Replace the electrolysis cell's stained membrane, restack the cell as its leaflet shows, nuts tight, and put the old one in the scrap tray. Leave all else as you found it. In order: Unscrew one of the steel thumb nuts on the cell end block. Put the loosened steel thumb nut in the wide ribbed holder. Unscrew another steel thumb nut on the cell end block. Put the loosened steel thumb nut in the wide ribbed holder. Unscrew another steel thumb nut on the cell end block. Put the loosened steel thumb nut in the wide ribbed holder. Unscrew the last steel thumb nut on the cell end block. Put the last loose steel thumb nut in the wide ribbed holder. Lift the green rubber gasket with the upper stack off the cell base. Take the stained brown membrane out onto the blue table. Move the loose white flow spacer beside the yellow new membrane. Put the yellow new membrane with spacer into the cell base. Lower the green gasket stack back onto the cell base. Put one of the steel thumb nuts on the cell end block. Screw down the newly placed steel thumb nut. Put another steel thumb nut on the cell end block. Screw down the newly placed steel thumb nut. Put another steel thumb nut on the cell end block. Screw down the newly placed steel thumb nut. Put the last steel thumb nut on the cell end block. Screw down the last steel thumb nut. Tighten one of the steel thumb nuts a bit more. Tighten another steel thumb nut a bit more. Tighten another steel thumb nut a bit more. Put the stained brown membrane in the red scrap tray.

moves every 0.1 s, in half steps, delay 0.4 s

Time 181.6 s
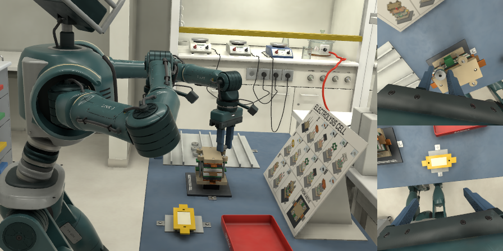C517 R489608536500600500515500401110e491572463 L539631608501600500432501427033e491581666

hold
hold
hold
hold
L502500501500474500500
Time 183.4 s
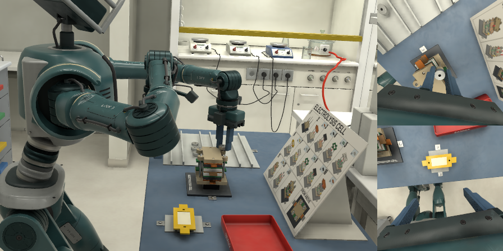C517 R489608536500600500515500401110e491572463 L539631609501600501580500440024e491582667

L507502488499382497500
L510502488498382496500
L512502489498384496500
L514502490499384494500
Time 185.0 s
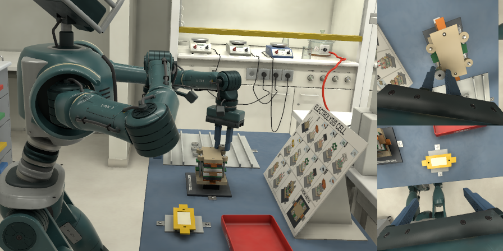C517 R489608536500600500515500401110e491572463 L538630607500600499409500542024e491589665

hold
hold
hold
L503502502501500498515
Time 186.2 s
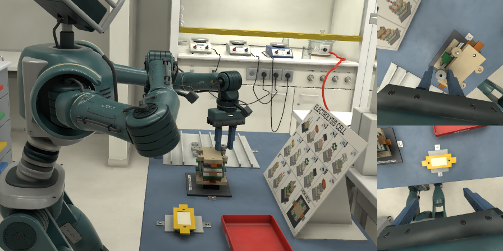C517 R489608536500600500515500401110e491572463 L539631608501600500409501460033e491590665

L500500500500616500500
L500500500500616500500
L500500500500616500500
L502500501500616500500
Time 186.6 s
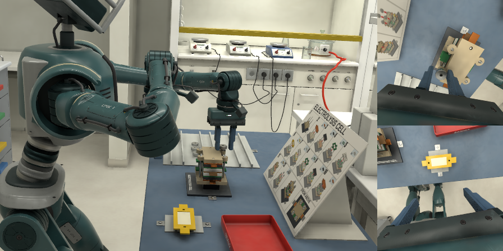C517 R489608536500600500515500401110e491572463 L539630608501600500400501491033e491590665

L502500501498618499500
L500500500497618501500
L498500499500616500500
L500500500500616500500
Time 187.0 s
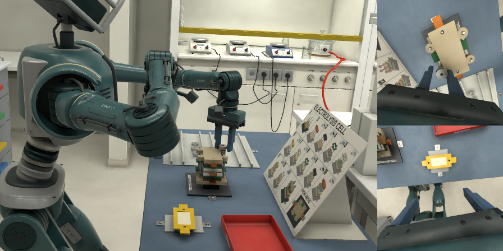C517 R489608536500600500515500401110e491572463 L539631608501600500426501568033e491588665

L500500500500618500500
L500500500500618500500
L500500500498616499500
L500500500498616499500
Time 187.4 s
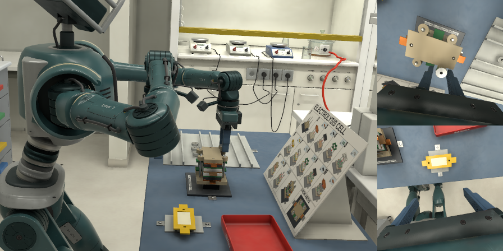C517 R489608536500600500515500401110e491572463 L539631608501600500501500600033e491586666

L500500500500616500500
L500500500500618500500
L500500500500618500500
L502500501500618500500
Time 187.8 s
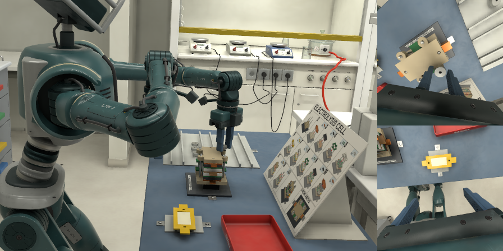C517 R489608536500600500515500401110e491572463 L539631608501600500575500566033e491584666

L500500500500616500500
L502500501500616500500
L502500501499616502500
L502500501499616502500
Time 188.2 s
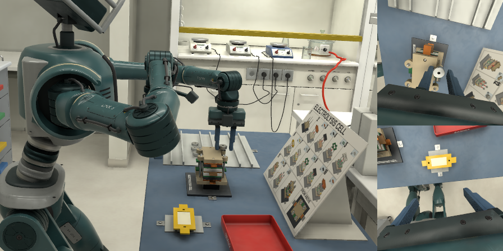C517 R489608536500600500515500401110e491572463 L539631608501600500599499488033e491583666

L500500500500618500500
L500500500498618499500
L500500500500618500500
L500500500500616500500
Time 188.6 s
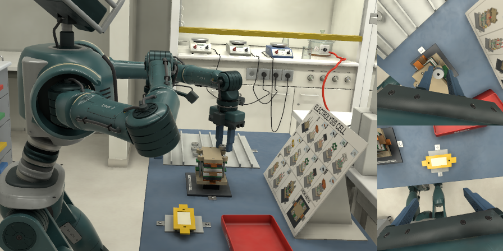C517 R489608536500600500515500401110e491572463 L539631608501600500558500418033e491582666

L501498498500616500500
L500500500500592500500
L500500500500548500500
hold
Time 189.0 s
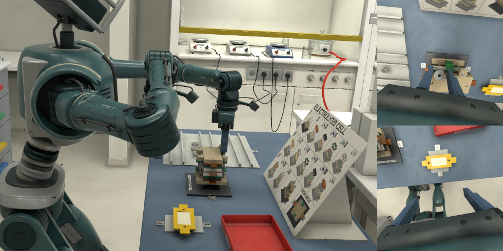C517 R489608536500600500515500401110e491572463 L539631608501600500477500403033e491581666

hold
hold
L500500500500500500467
hold
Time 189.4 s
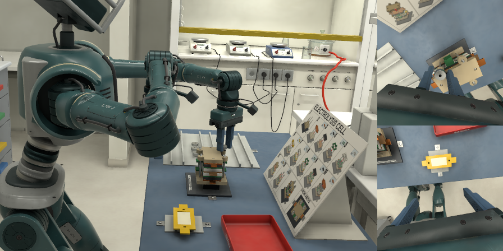C517 R489608536500600500515500401110e491572463 L539631608501600500431501427033e491581666

hold
hold
hold
hold
L501500503500474500500
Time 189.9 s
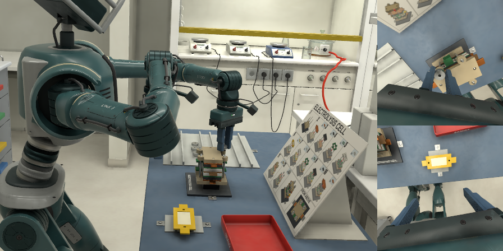C517 R489608536500600500515500401110e491572463 L539630607501600500431501427025e491581666

L501500503500430500500
L501500503500396500500
L500500500500384500500
L498500499502384501500
L499500497500384500500
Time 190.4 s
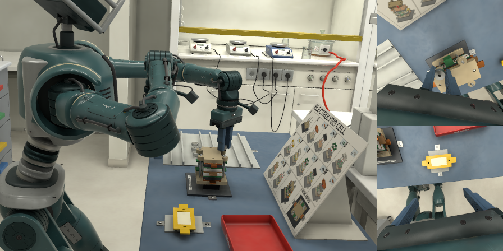C517 R489608536500600500515500401110e491572463 L539630607501600500441500419024e491581666

L498500496500382500500
L499500494500382500500
L500500493500384500500
L501500491500384500500
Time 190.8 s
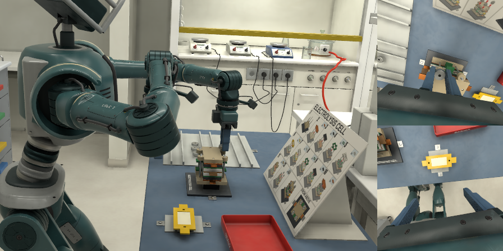C517 R489608536500600500515500401110e491572463 L539630608501600500519500402024e491581666

L502500489500384500500
L503500488498384499500
L505500489498384499500
L507500488498382496500
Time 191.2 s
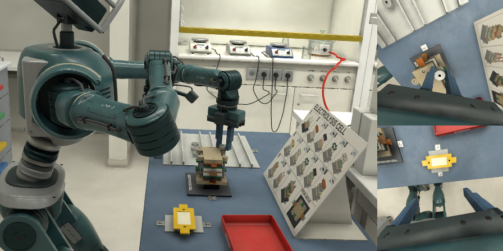C517 R489608536500600500515500401110e491572463 L538630609501600501586500449024e491582667

L507500488498382496500
L510500488498382496500
L512500489499384497500
L513500491500384496500e502512494
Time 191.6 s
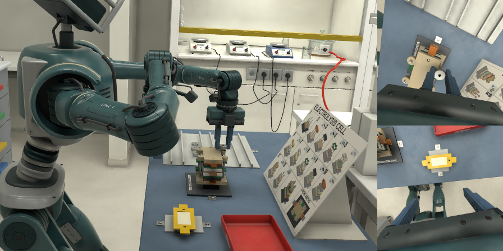C517 R489608536500600500515500401110e491572463 L538630609499600501596500529024e491583666

L514502492499382494500
L514502492499382494500
L515502495500382496500
L514502497502382497500
